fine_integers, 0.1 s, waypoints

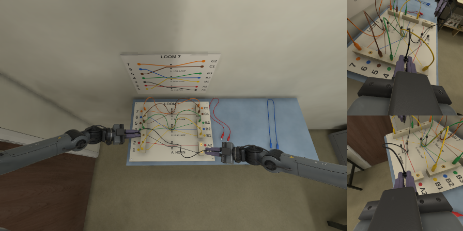R 314 -178 98, 15 85 -50, 98 -17 0, 10. L 407 197 97, 16 -85 -50, -98 -18 0, 10. Base. Head 0 69. Camera 216 0 861, 36 0 -93, 0 -100 0
31446,-17846,9767,-17404,-14623,-10069,1001,40677,19680,9658,17468,-14518,10092,1036,0,0,0,1,12000

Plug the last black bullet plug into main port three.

31701,-16714,9850,-17423,-14622,-10069,44,41075,18679,9759,17548,-14532,9945,47,26,48,-1,25,12000
